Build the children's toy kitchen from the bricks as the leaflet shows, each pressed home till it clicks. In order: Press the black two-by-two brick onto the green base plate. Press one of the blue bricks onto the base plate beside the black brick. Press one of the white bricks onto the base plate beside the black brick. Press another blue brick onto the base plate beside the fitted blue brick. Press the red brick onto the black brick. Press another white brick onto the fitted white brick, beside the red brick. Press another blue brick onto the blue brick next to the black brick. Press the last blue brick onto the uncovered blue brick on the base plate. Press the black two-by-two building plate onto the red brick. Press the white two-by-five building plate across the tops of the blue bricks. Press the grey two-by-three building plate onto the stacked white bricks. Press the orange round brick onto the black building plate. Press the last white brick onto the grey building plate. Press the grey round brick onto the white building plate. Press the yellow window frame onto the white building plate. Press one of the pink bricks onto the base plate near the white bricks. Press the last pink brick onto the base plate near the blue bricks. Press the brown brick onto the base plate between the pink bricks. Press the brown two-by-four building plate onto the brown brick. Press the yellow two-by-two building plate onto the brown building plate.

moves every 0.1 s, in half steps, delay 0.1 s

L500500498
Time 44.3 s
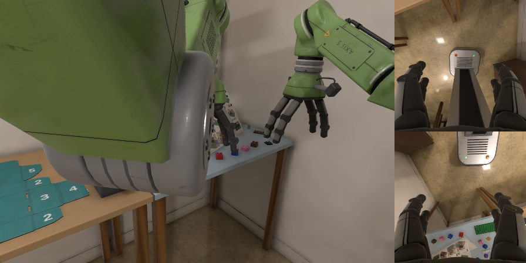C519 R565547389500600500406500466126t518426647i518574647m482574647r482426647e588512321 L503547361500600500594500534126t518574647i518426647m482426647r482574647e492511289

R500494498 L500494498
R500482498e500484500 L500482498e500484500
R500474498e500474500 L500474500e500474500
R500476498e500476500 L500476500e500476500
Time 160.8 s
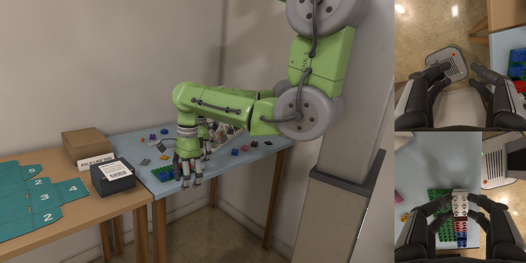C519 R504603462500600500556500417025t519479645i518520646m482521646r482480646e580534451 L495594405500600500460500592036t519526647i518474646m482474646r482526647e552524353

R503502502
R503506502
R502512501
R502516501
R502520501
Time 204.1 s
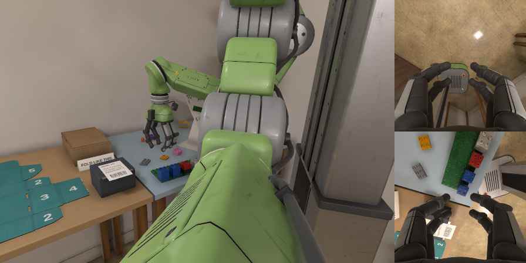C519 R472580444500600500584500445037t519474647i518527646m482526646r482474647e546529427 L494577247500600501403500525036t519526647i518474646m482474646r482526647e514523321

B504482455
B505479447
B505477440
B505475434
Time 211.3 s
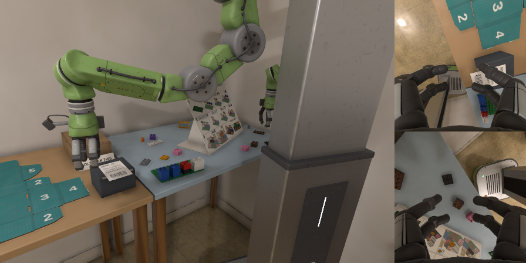C519 R591588528500600500509500400049t519462640i518527631m482528631r482475631e614531455 L429577394501600500468500595049t518538640i518473631m482473631r482527631e501522418

R508524514500492500500t500510493i500495500m500495500r500505500 Lt500490493i500502500r500498500
R508524512502494500500t500508497i500496500m500495500 Lt500492497
R506522512502494500500t500506499i500497500m500496500r500502500 Lt500502502i500504499m500504499r500496499
R506522510500494500500t500505500 Lt500495497i500512495m500512495r500488495
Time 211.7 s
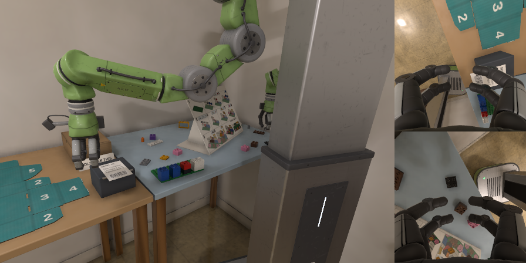C519 R593594531500600500514500401031t519474631i518520631m482521631r482480631e614532457 L429577394501600500468500595035t518526631i518476631m482476631r482525631e501522418

R508518512500494500500t500502500r500501500 Lt500499499i500502499m500502499r500498499
R508518510500494500500t500503499i500496498m500496498r500504498 Lt500496499i500497501m500497501r500503501
R506516510502494500500t500502500i500500499m500499500r500501500
R506516508t500502499i500498499m500498499r500502499
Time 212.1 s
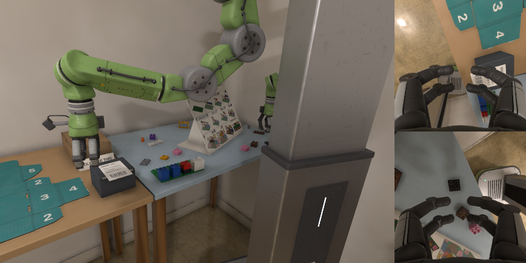C519 R594597533500600500519500402026t519477631i518519630m482519630r482481630e613532459 L429577394500600500468500595029t518525630i518480629m482480629r482520629e501522418

R506514508500496500500t500502501i500502501m500502501r500498501
R504512506500496500500
R504510506500496500500
R504508504500496500500t500501500
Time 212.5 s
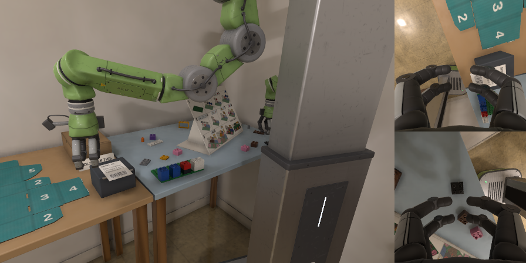C519 R594601535500600500522500402023t519480631i518519630m482519630r482481630e613533461 L429577394501600500468500595032t518524631i518476630m482477630r482524631e501522418

R504508504
R504508504502498500500
R504506502
R502504500500498502500
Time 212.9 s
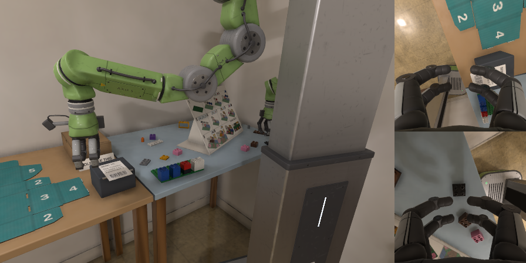C519 R595603537500600500524500403023t519481631i518519631m482520631r482481631e613533462 L429577394501600500468500595032t518524631i518476630m482476630r482524631e501522418

R502502500 L502498498
hold
hold
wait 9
R502506500
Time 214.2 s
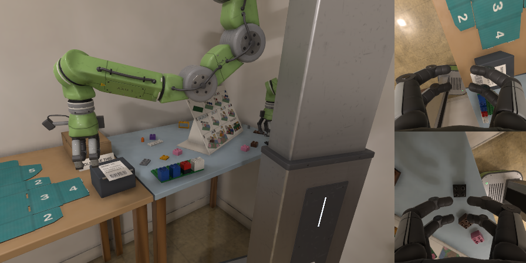C519 R595603537500600500525500403023t519481631i518519631m482520631r482481631e613533462 L429577394501600500468500595032t518524631i518476630m482476630r482524631e501522418

R502512500
R502524500
R502534500500498498500
R502536500
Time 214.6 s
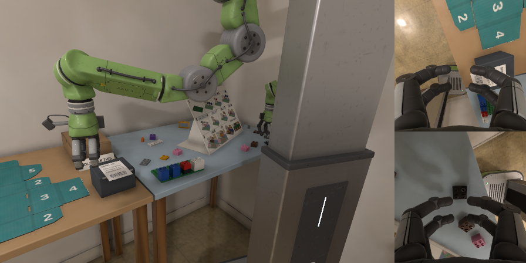C519 R595608537500600500525500403023t519481631i518519631m482520631r482481631e612534463 L429577394500600500468500595032t518524631i518476630m482476630r482524631e501522418

R502532500
R502524500
R502518498
hold
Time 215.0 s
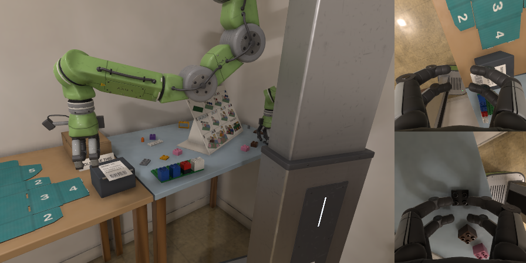C519 R595614537501600500526500403023t519481631i518519631m482520631r482481631e612534464 L429577394501600500468500595032t518524631i518476630m482476630r482524631e501522418

R502502500
hold
Rt500505500i500495500m500495500r500505500
hold
Rt500505500i500495500m500495500r500505500
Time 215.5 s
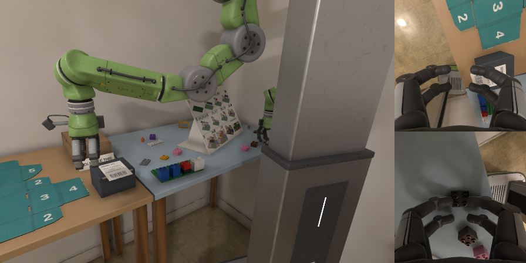C519 R595615537501600500526500403019t519483631i518518631m482518631r482483631e612534464 L429577394501600500468500595032t518524631i518476630m482476630r482524631e501522418

Rt500499500i500499500m500499500r500501500
R502500498t500501498i500496497m500497498r500502498
Rt500503497i500492496m500495497r500505497
Rt500505497i500491496m500493496r500507496
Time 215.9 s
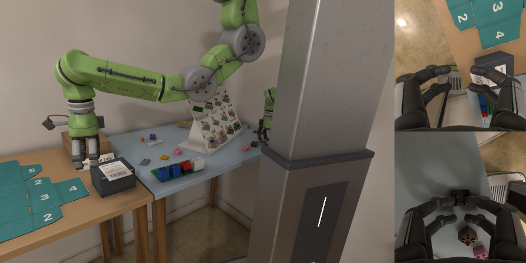C519 R595615537501600500526500403017t519483631i518516630m482514630r482486630e612534464 L429577394501600500468500595032t518524631i518476630m482476630r482524631e501522418

Ri500492496
Rt500507497i500491496m500496499r500504499
hold
R502496500
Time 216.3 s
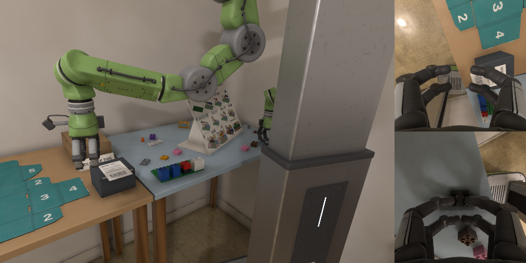C519 R595614537501600500526500403017t519484631i518516631m482508627r482492627e612534464 L429577394501600500468500595032t518524631i518476630m482476630r482524631e501522418

R502492500
R502484500
R502474498
R500468498
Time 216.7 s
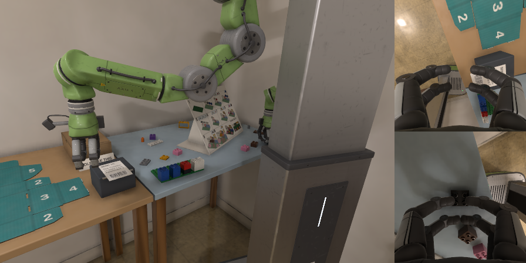C519 R595612537501600500526500403016t519484631i518516631m482507627r482493627e612534463 L429577394501600500468500595032t518524631i518476630m482476630r482524631e501522418

R500468498
R502474500
R502482500
R502490500
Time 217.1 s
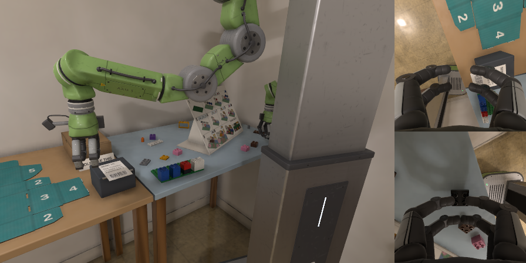C519 R595606537500600500526500403016t519484631i518516631m482507627r482493627e613533462 L429577394501600500468500595032t518524631i518476630m482476630r482524631e501522418

R502496500
hold
hold
R496498494 L494498496
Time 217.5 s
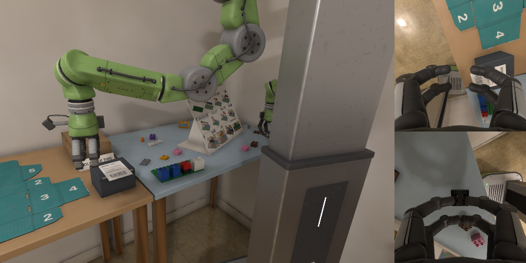C519 R595605537501600500526500403016t519484631i518516631m482507627r482493627e613533463 L429577394501600500468500595032t518524631i518476630m482476630r482524631e501522418

R488494488500498500500 L486498492
R474490476500496500500 L474500490
R460486466500496502500 L468500488
R444482454500494502500 L470498490
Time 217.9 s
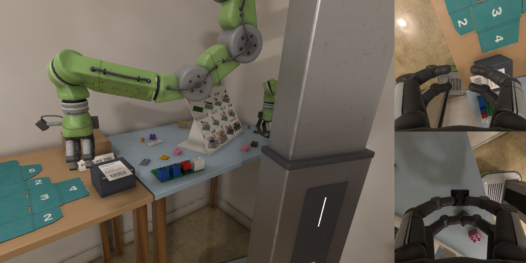C519 R590603532500600500528500404016t519484631i518516631m482507627r482493627e613533459 L424577392501600500468500595032t518524631i518476630m482476630r482524631e496521416

R432482444500494500500 L480498492
R426486436500492500500 L490498494
R422490434498492502500
R420492434498492502500 L502498500
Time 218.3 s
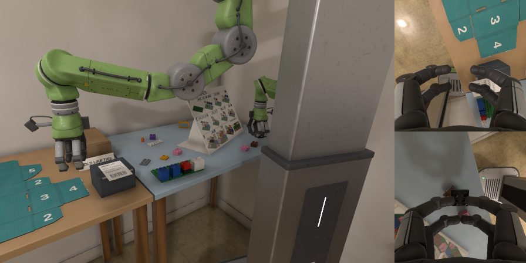C519 R576600521501600500532500405016t519484631i518516631m482507627r482493627e614533455 L420577391501600500468500595032t518524631i518476630m482476630r482524631e493521415

R420494434500492502500
R418494432498492502500
R418494432498492502500
R418492434498492502500
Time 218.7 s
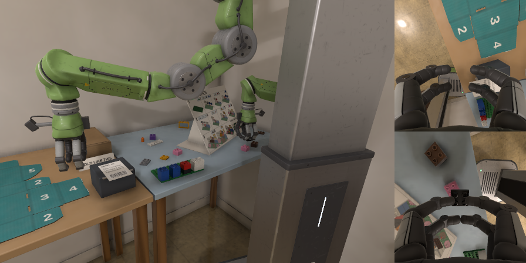C519 R558599506501600500538500407016t519484631i518516631m482507627r482493627e615533455 L420577391501600500468500595032t518524631i518476630m482476630r482524631e493521415

R418492434498492502500
R418494432498492502500
R418494432498492502500
R418492434498492502500
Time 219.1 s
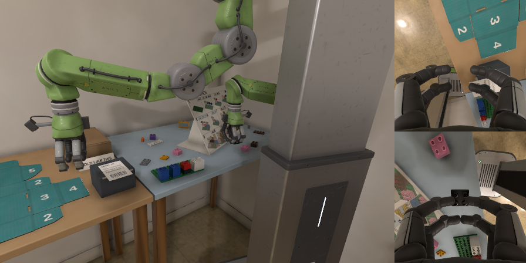C519 R540597492501600500543500410016t519484631i518516631m482507627r482493627e610533458 L420577391500600500468500595032t518524631i518476630m482476630r482524631e493521415

R418492434500492502500
R418492434500492502500
R418492434498492502500
R418490434498492502500
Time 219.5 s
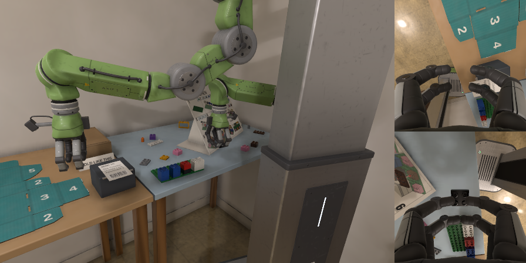C519 R520596475500600501550500413016t519484631i518516631m482507627r482493627e595532459 L420577391500600500468500595032t518524631i518476630m482476630r482524631e493521415

R418492434498492502500
R418494434498492502500
R420496434498492502500
R426498438500492502500
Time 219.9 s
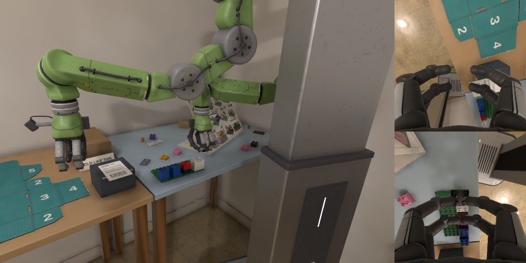C519 R502595461500600500555500416016t519484631i518516631m482507627r482493627e579527457 L420577391500600500468500595032t518524631i518476630m482476630r482524631e493521415

R434502446500494502500
R450514460500496502500
R468524472498496502500
R486526486
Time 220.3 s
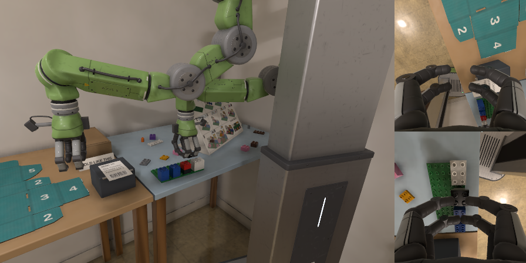C519 R491598451500600500558500418016t519484631i518516631m482507627r482493627e567522454 L420577391500600500468500595032t518524631i518476630m482476630r482524631e493521415

R498520496
R502512500
R502504502
hold
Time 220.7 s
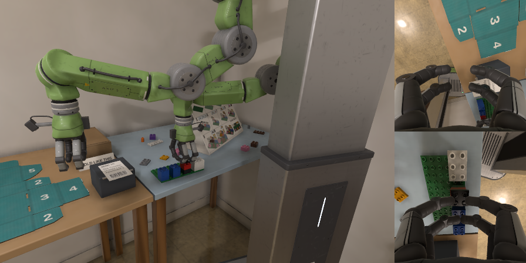C519 R490601451500600500558500419016t519484631i518516631m482507627r482493627e566522454 L420577391500600500468500595032t518524631i518476630m482476630r482524631e493521415

R502500500
hold
hold
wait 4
R498500500504500500500
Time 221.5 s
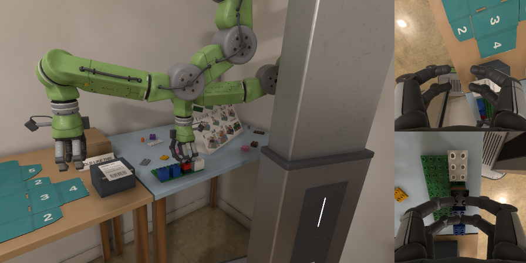C519 R490601451500600500558500419016t519484631i518516631m482507627r482493627e566522454 L420577391501600500468500595032t518524631i518476630m482476630r482524631e493521415

R494500500508500500500
R494500498
R500502498
R502504500
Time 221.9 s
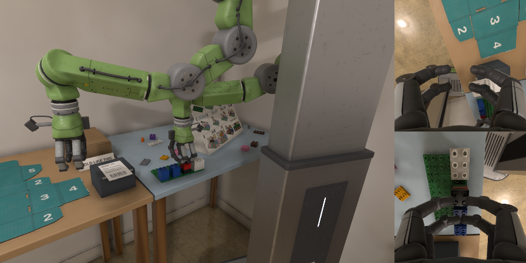C519 R489602451500600503558503419016t519484631i518516631m482507627r482493627e564521453 L420577391501600500468500595032t518524631i518476630m482476630r482524631e493521415

R504504502
R502502502
hold
hold
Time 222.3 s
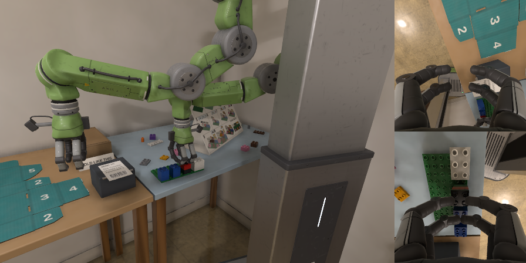C519 R489602451500600503558503419016t519484631i518516631m482507627r482493627e564521453 L420577391500600500468500595032t518524631i518476630m482476630r482524631e493521415

R502500498
hold
R504500498
R504502500
R504502502
R504506502
R504512500
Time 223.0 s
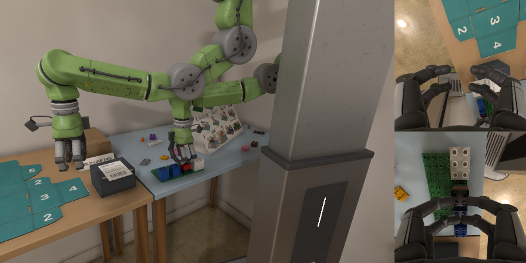C519 R489603451500600503558503419016t519484631i518516631m482507627r482493627e564521453 L420577391500600500468500595032t518524631i518476630m482476630r482524631e493521415

R504518500
R504520500
R504516500
hold
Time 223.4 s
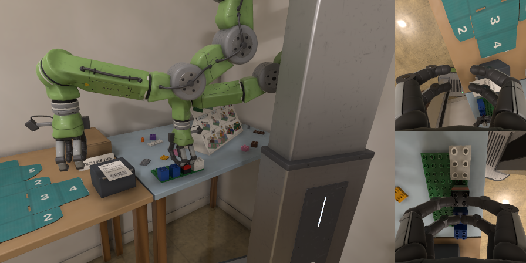C519 R488604451500600503558503419017t519484630i518517629m482507627r482493627e563520453 L421577391500600500468500595032t518524631i518476630m482476630r482524631e493521415

hold
R504506500t500503499i500495499
R502500500t500500501i500499500
R502498500t500499500i500501500m500501500r500499500
Rt500498500i500502500m500502500r500498500
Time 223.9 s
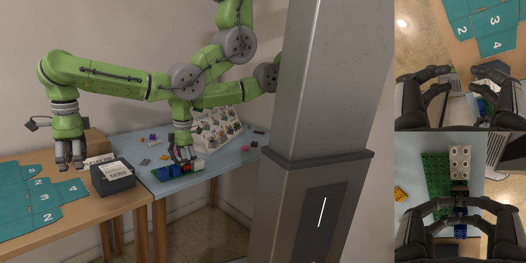C519 R488604451500600503558503419017t519484630i518517630m482507627r482493627e563520453 L420577391501600500468500595032t518524631i518476630m482476630r482524631e493521415

Rt500497500i500503500m500503500r500497500
Rt500496500i500504500m500504500r500496500
Rt500496500
hold
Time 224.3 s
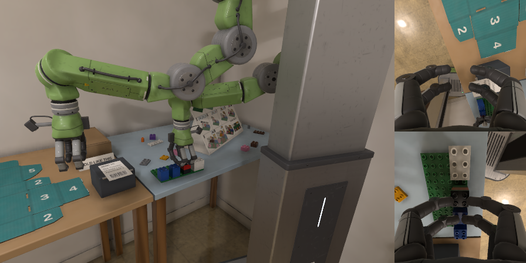C519 R489604451500600503558503419022t519481630i518519630m482510627r482490627e563520453 L420577391500600500468500595032t518524631i518476630m482476630r482524631e493521415

R502498500t500501500m500505501r500495501
R502490500i500499500m500506502r500494502
R504480502i500498501m500506503r500494503
R510464508m500504502r500496502 L506500506500498502500
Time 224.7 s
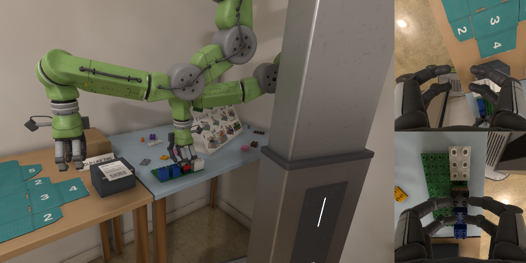C519 R488603451500600503558503419024t519480630i518521630m482516629r482484629e564521453 L420577391501600500468500595032t518524631i518476630m482476630r482524631e493521415

R520454518 L508500516500494502500
R544464540m500502501r500498501 L512502534500490500500
R570484558498498500500 L516506552500486500500
R588494562 L520510572500480500500
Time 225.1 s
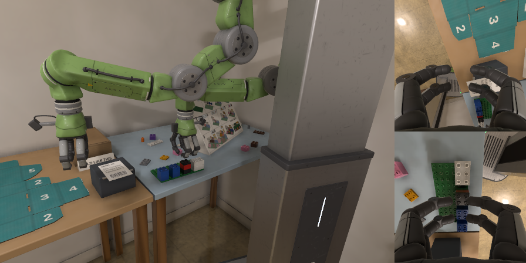C519 R495595457499600503558503419023t519481630i518519630m482519630r482481630e575526456 L422578397500600500462500593032t518524631i518476630m482476630r482524631e497522418

R598498554498500498500t500500501 L524512586500476500500
R598500544498500498500 L526514594500474500500
R590500534498500498500 L526514596500472500500
R578500526 L526514596502472500500
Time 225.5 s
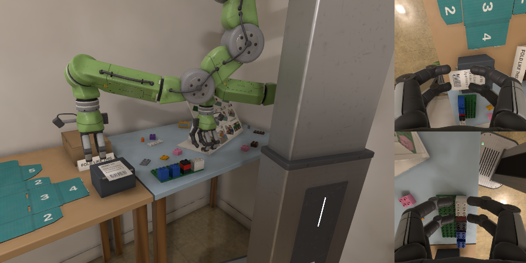C519 R512594468499600501559501419023t519481631i518519630m482519631r482481631e590530458 L426580413500600500448500586032t518524631i518476630m482476630r482524631e502525422

R562500520 L526516598502472500500
R544500512500500498500 L526516598502470500500
R530500508 L526516600502470500500
R516500504 L526514600502470500500
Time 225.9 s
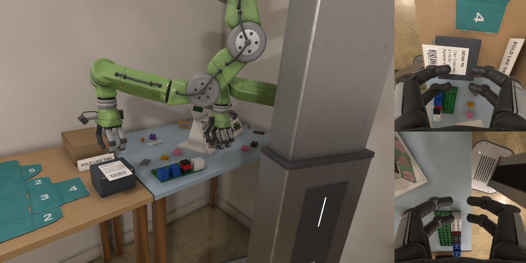C519 R526594472500600500559500419023t519481631i518519630m482519631r482481631e603532458 L432584437500600500429500571032t518524631i518476630m482476630r482524631e508528427

R508500502 L528514600502470500500
L528514598502472500500
L528516598502472500500
L526518598502470500500
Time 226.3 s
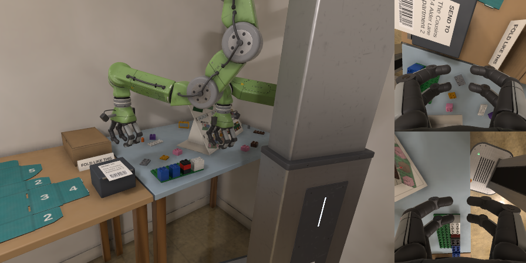C519 R528594473500600500559500419023t519481631i518519630m482519631r482481631e603532458 L437588459500600499416500554032t518524631i518476630m482476630r482524631e508530430

L526522598502470500500
L526522598502472500500
L528522598502472500500
L528522596502472502500
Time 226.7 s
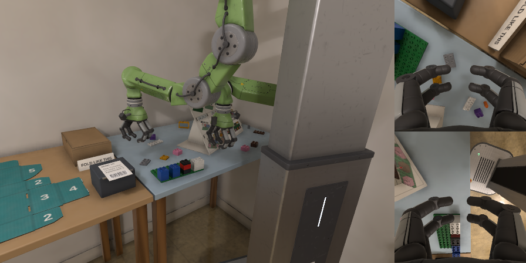C519 R528594473500600500559500419023t519481631i518519630m482519631r482481631e603532458 L441592478500600499407501537032t518524631i518476630m482476630r482524631e505531435

L526522598502472502500
L526522596502470500500
L526522596502470500500
L524520588502474500500
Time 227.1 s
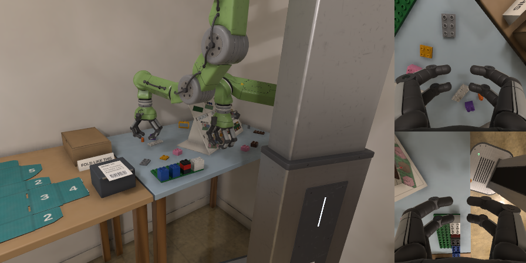C519 R528594473500600500559500419023t519481631i518519630m482519631r482481631e603532458 L448598502500600499401500513032t518524631i518476630m482476630r482524631e500530448

L522518580502478500500
L518514566502480500500
L514510552502484500500
L510506536502488500500
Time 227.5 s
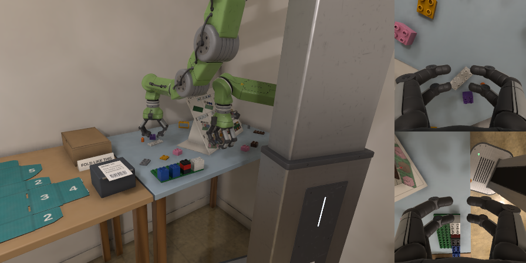C519 R528594473500600500559500419023t519481631i518519630m482519631r482481631e603532458 L452602519500600499400500497032t518524631i518476630m482476630r482524631e496526459

L506502522
L504500510502498500500
L502498504
hold
